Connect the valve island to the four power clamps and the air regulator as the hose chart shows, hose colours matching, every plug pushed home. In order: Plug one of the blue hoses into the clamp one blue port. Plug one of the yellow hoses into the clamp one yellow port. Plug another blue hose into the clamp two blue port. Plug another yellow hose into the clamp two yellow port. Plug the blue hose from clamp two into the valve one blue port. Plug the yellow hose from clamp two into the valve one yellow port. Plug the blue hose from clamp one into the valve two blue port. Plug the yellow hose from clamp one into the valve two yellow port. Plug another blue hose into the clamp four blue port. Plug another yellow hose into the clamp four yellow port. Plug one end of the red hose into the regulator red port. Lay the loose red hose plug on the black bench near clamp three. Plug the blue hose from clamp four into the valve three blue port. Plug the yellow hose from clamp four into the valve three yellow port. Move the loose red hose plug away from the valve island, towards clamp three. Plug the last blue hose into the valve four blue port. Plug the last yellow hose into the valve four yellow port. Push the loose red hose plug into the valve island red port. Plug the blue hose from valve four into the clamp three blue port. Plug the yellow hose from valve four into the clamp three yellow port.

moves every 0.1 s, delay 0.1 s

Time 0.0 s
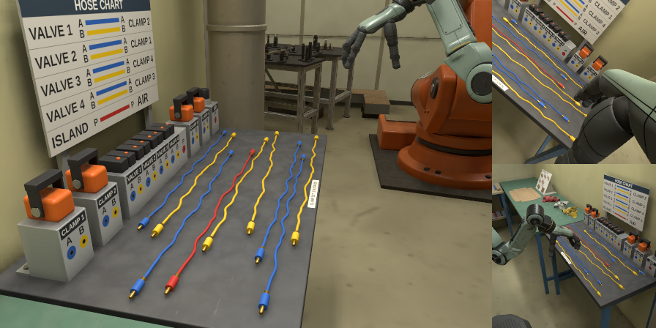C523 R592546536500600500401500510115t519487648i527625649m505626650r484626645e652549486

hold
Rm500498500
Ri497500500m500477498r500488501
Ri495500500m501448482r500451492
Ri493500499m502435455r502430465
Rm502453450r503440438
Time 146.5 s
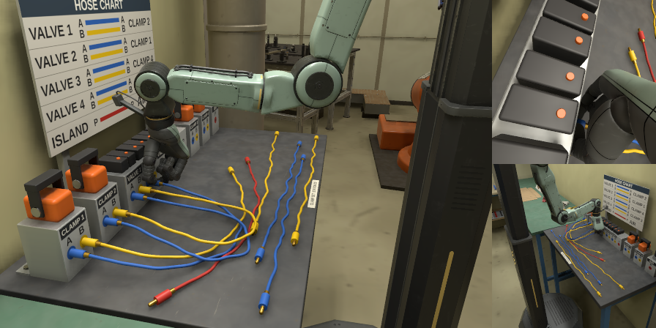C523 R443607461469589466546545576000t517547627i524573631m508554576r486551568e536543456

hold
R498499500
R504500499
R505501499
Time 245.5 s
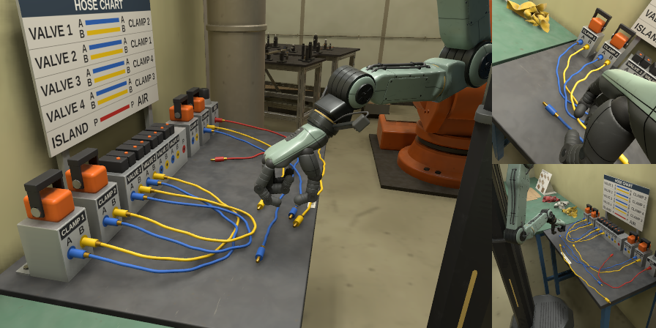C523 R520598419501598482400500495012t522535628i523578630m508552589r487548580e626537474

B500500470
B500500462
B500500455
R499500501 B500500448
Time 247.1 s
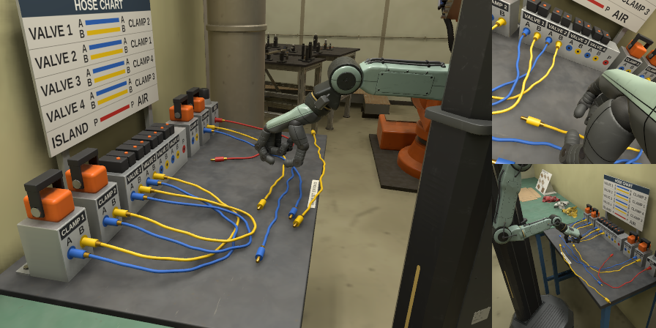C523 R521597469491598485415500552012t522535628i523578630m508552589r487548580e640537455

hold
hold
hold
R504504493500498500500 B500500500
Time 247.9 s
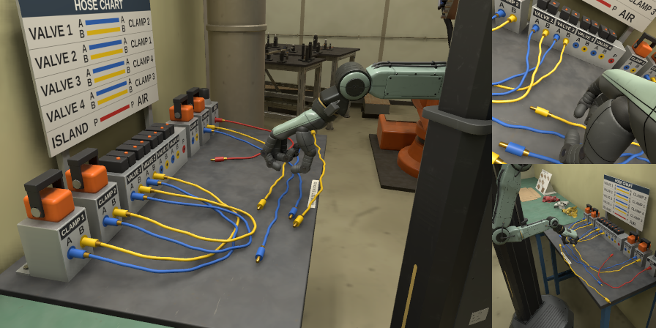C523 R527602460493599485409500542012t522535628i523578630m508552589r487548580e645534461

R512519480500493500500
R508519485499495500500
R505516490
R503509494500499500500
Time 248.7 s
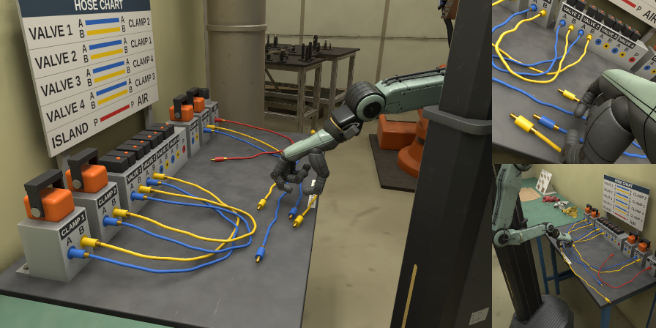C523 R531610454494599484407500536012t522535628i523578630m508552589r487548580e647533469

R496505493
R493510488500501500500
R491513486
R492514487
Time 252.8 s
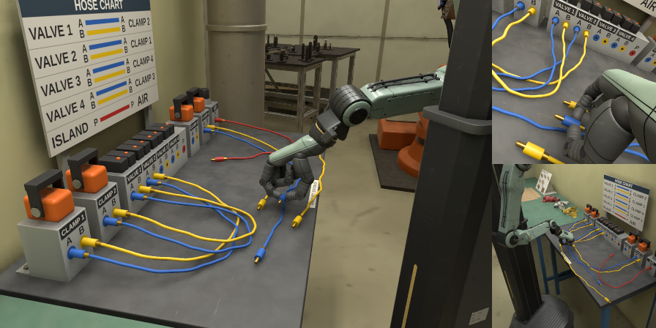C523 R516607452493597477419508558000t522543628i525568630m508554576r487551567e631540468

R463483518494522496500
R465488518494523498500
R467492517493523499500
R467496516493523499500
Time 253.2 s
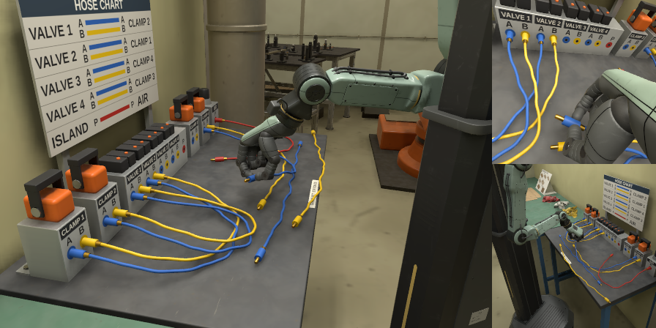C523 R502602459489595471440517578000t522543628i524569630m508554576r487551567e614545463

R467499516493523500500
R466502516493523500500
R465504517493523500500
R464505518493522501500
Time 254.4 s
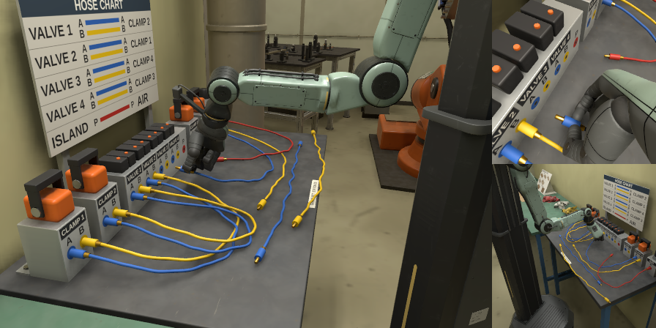C523 R462607477456584467513542590000t521543628i524569631m508554576r487551567e573544462

hold
hold
R494502502498501494500
R488503503497503487500
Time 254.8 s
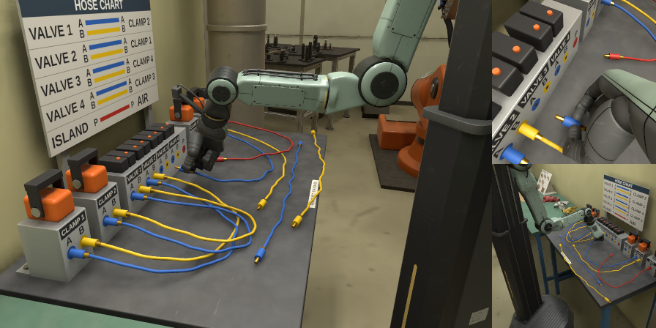C523 R461607478459585467515542589000t521543628i524569631m508554576r487551567e570544463

R485503504496504485500
R486503504496504486500
R492501502498502491500
hold
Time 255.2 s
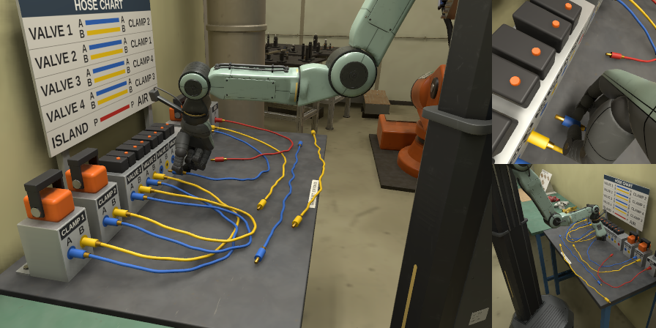C523 R456609479473589464527543586000t521543628i524569631m508554576r487551567e553537464

hold
hold
hold
R496500502500501500500
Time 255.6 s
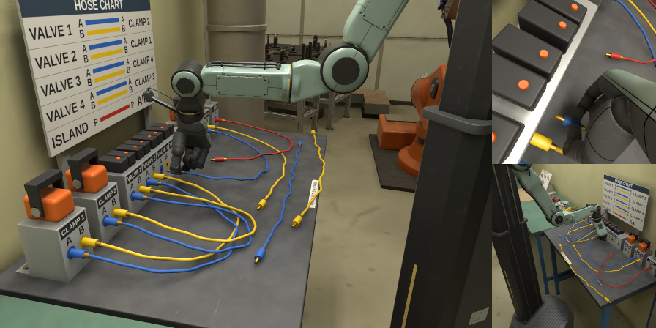C523 R457608479474590465528542586000t521543628i524569631m508554576r487551567e553537464

R492499503500502499500
R493499503500502499500
R495499502
R496500501
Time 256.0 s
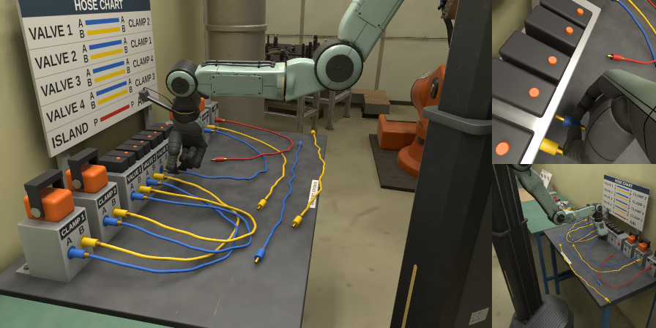C523 R454608480474590465530542586000t521543628i524569631m508554576r487551567e549535465

R495499501
R496499501
R497500501
R498500500
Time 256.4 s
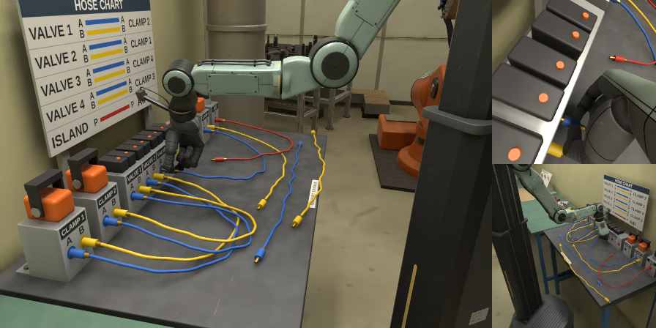C523 R452608480474590465530542586000t521543628i524569631m508554576r487551567e547534465

hold
hold
R496500501499503499500
R493499502498506498500
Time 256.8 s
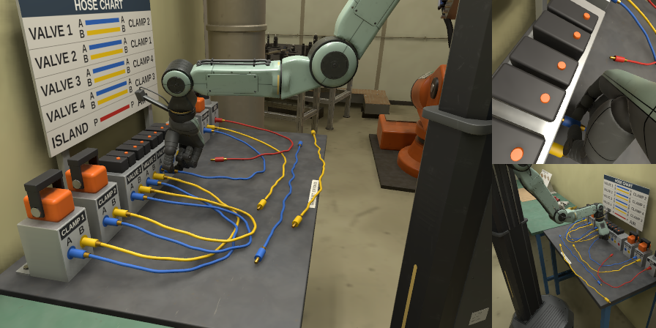C523 R452608480474590465532542585000t521543628i524569631m508554576r487551567e546534465

R491499502498506498500
R489499502498506498500
R489499502498507497500
R487498502498507498500
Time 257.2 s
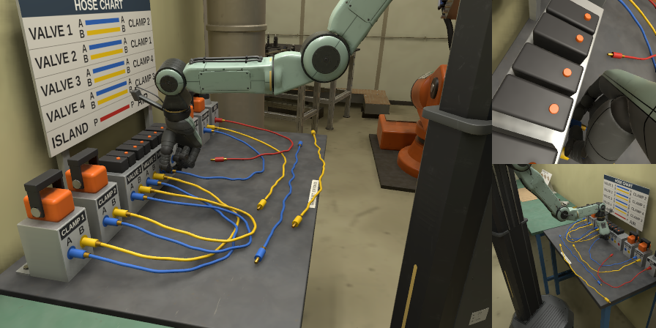C523 R450608481474590465541543580000t518543628i524569631m508554576r487551567e540530466

R485497503498504499500
R484497503499502499500
hold
R489497502
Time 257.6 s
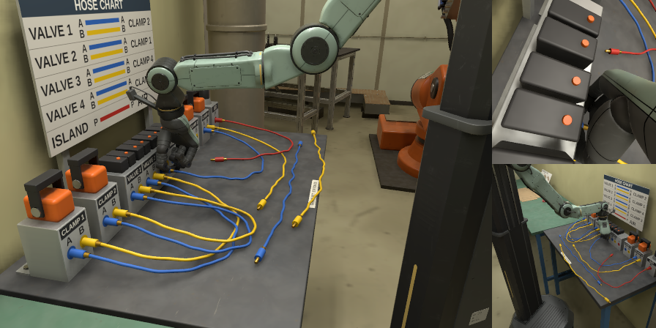C523 R448608481474590465547543577000t515544627i524569631m508554576r487551567e535527467

R489497502500500501500
hold
R491498502
R497498501
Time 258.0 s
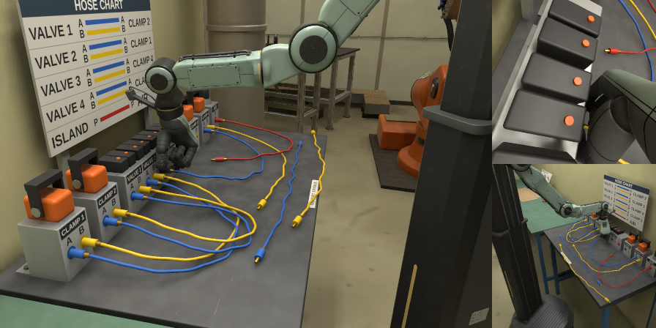C523 R448608481474590465547544577000t515544627i524569631m508554576r487551567e536527467

R504499499
R505500499
hold
hold
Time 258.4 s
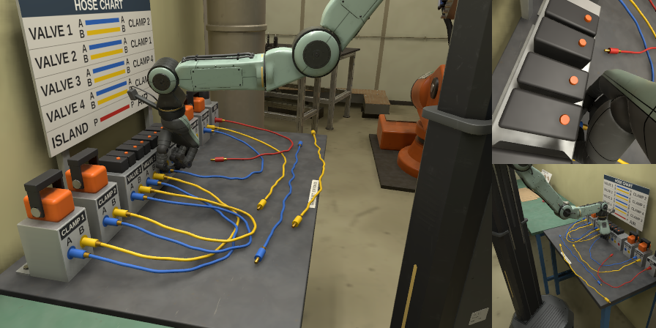C523 R448608481473590465546544577000t517543628i525568631m508554576r487551567e538529467

R501499500500500500500
hold
hold
hold
hold
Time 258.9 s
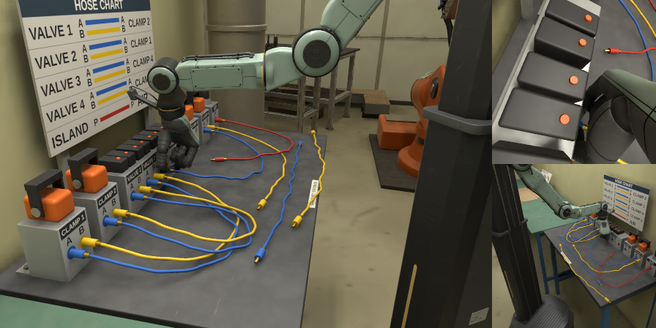C523 R449608481473590465546544577000t517543628i525568631m508554576r487551567e538529467

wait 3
Rt507520488i504480487
Rt503510495i502490494
Rt500499500i500499500
R500500500i499500500
Ri499501500
Rt501500500
Rt501499500i500501500
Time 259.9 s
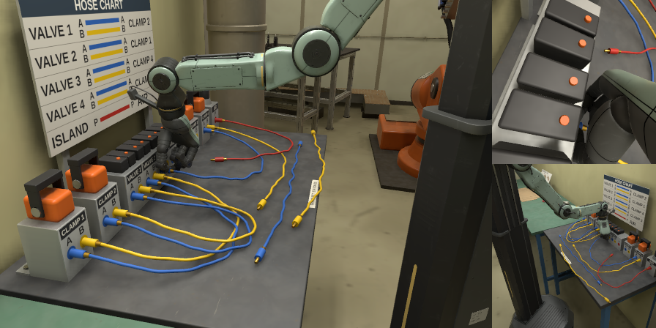C523 R449608481473590465546544577003t517541628i524570631m508554576r487551567e538529467

Rt501495500i499506499m500500501r500499501
Rt503491502i499510499m500499506r500498506
Rt504492500m500498509
Rt504498500i500503500m500498509r500499507
Rm500500507r500499507
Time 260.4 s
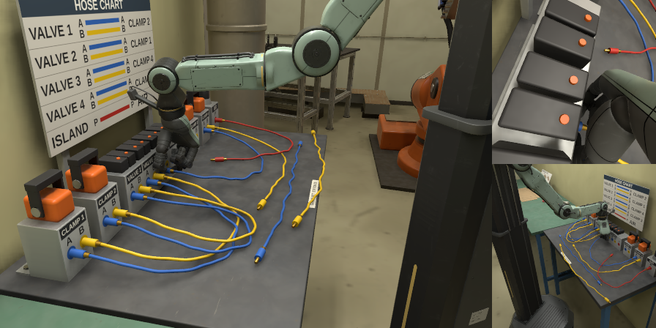C523 R449608481473590465546544577014t520533628i523580630m508552584r487549573e538529467

Rt502502500m500500505r500499506
Rt502501500
hold
Rt503501500r500500501
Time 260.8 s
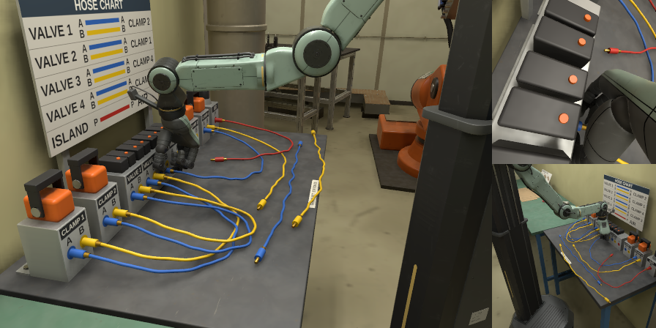C523 R449608481473590465546544577012t521535628i524579630m508552589r487548579e538529466

R505494502
R512485505500500499500
R520484502501495499500
R527489496503487499500t499500500
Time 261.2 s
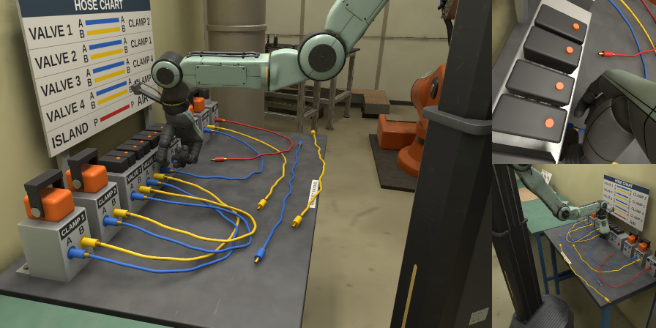C523 R455603481476590465542542580011t524535628i524579630m508552589r487548580e544533466

R534494491506480499500
R537496488507476500500
R539498487507474501500
R539498487506473502500
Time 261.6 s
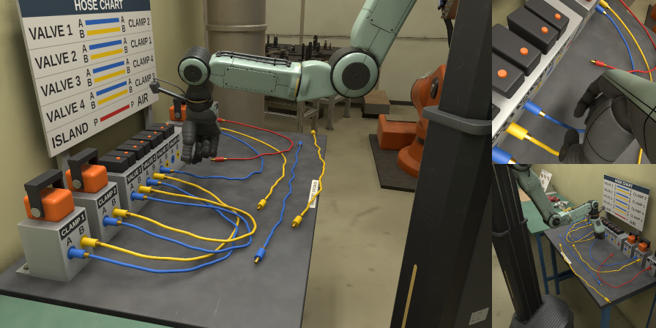C523 R470601477486594468514534593011t523535628i524579630m508552589r487548580e564542462

R539499488506474502500
R538500488507474503500
R536501488507474504500
R535503488506474504500
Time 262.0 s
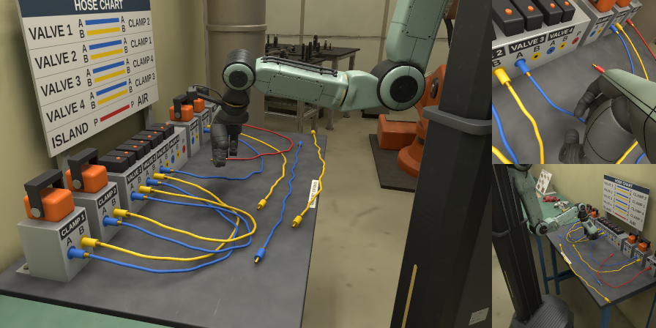C523 R487600472494596474474524594011t523535628i524579630m508552589r487548580e588547461

R536507489505474504500
R537509489505474504500
R538512488504475505500
R538514487503476506500
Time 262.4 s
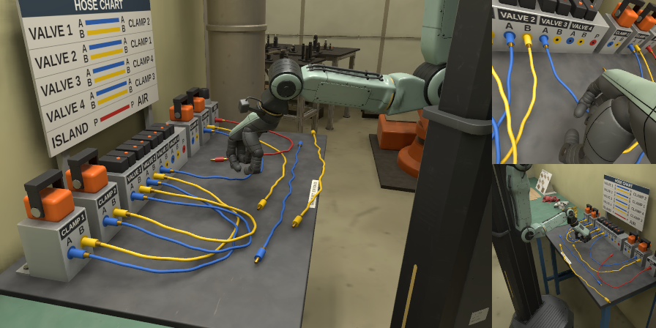C523 R505605466497598480435513575011t523535628i524579630m508552589r487548580e613545462

R534514488502479506500
R528513491502483505500
R517509494501490503500
R507504498500496501500
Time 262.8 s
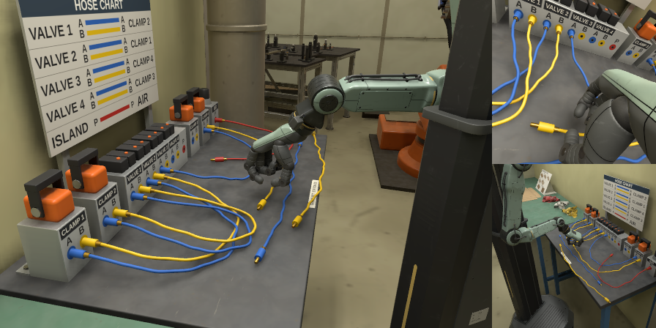C523 R515609463495598483419506559011t523535628i524578630m508552589r487548580e630541463

hold
hold
R499501499
R496505494
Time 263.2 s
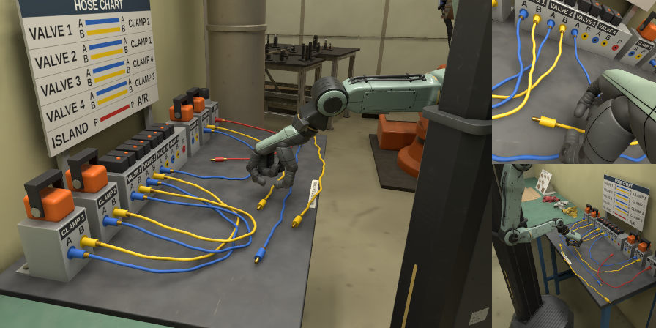C523 R515610463495598482419507559011t523535628i524578630m508552589r487548580e630541463

R492510489500501500500
R490513487
R490513487499501500500
R494513491
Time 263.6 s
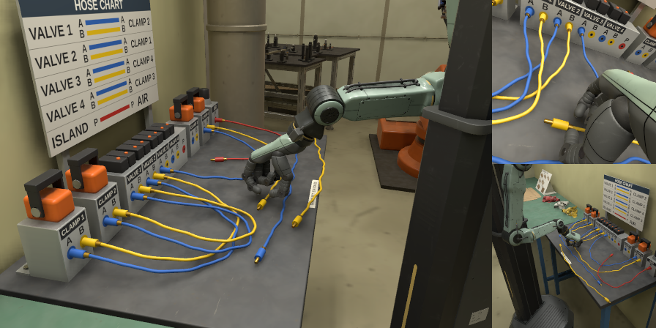C523 R511615458495598482420507560011t523535628i524578630m508552589r487548580e625542465

R497512495500501500500
R499511498
R500510500
R500506500
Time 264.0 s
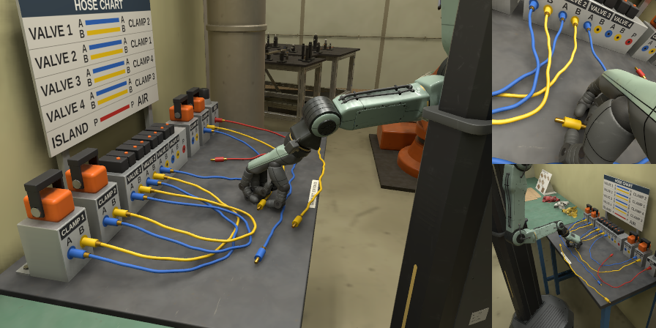C523 R510619456494598482421506560011t523535628i524577629m508552589r487548580e623543466

Rt499501500i499500502
Rt500504500i500497502
hold
Rt500504500
Ri500497501
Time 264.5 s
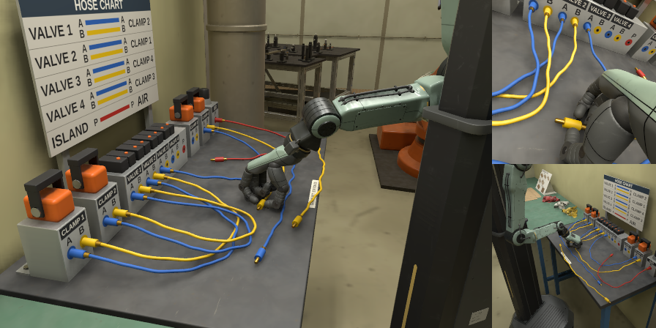C523 R510619456494598482421506560005t523539628i524574629m508552589r487548580e623543466

hold
Rt500501500i500497501
Rt500497500i500501501
Rt501506497i501494498m500500498r500500498
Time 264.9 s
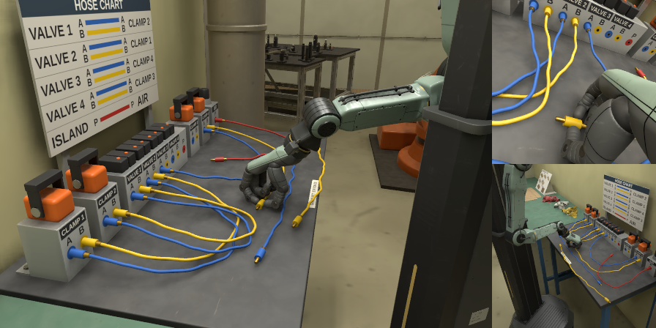C523 R510620456494598482421506560003t523540628i524572629m508552589r487548580e623543466

Rt502515493i503487494m500500496r500500496
Rt503521489i504481490
Rt502519490i503483491m500500496r500500496
Rt502520490i503482491m500500496r500500497
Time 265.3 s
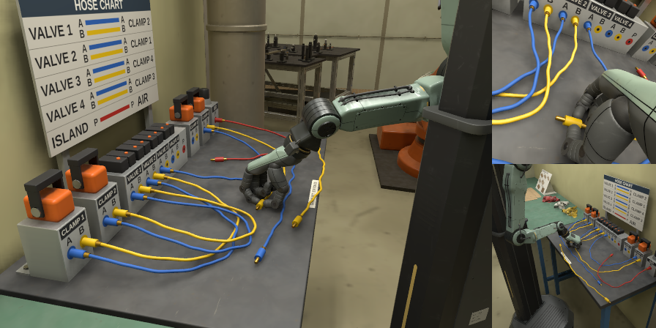C523 R510620456494598482421506560000t523542627i525569628m508552585r487548576e623543466

Rm500500496r500500497
Rm500500496r500501497
R501502500m500500496r500501497
R501494501
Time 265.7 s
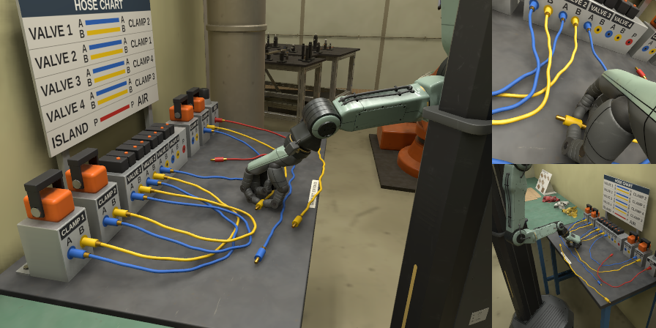C523 R510620456494598482421506560000t523543627i525570628m508552580r487549572e623543466

R498484503499502498500i504481489m500501497r500501497
R488476508498508498500t502518490i504482490r500501497
R479472514497515497500t502514493i503486493m500501498
R473473518497519495500t502516491i503484491m500501498r500501498
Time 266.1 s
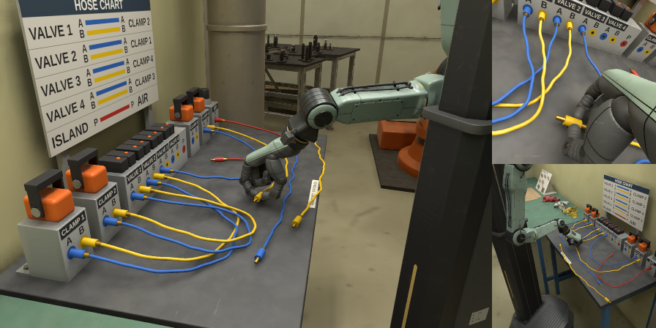C523 R506610460495598480429510570000t523543627i525570629m508553577r487550568e618544464

R471476520496521494500t502518490i503482489r500502499
R472481519496522495500t503520489i502481488
R476487517495522496500t503522488i501479487
R478492516495523497500
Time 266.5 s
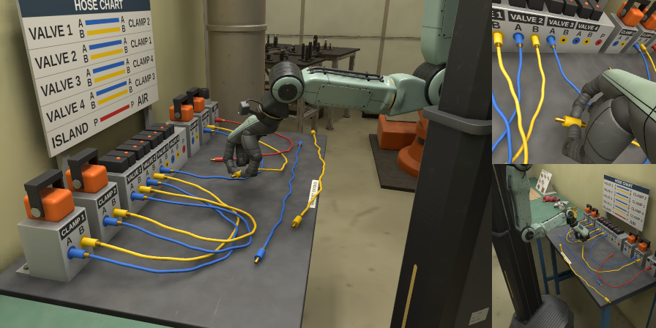C523 R494602468494596474456521587000t522543628i525569629m508554575r487552567e601547461

R477496516495524497500
R475499516494524497500
R474502518494523497500
R473504519494523497500
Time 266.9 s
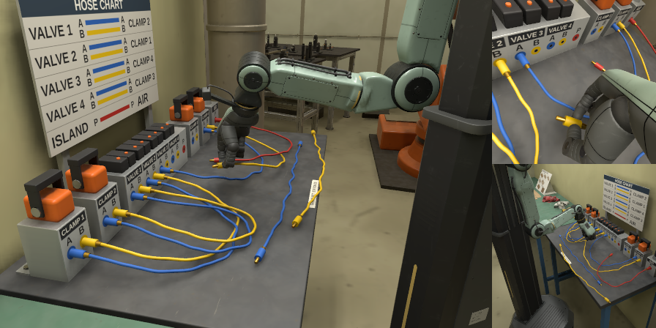C523 R483602475487594468491531595000t522543628i525569629m508554575r487552567e583546461

R472506519494524498500
R473508519494523500500
R474509517495521501500
R478508514496517500500
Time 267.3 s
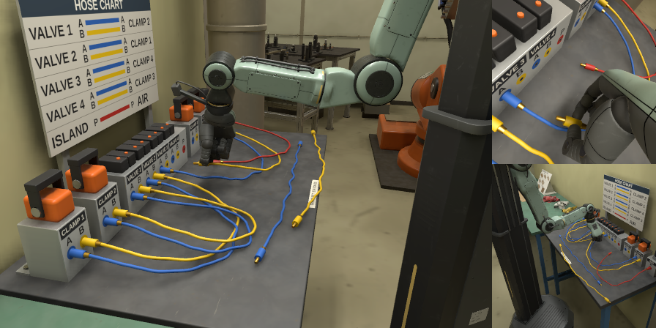C523 R471605482478591465521539589000t522543628i525569629m508554575r487552567e566542464

R482506510497512500500
R484505507
R485505505
R485504504500501500500
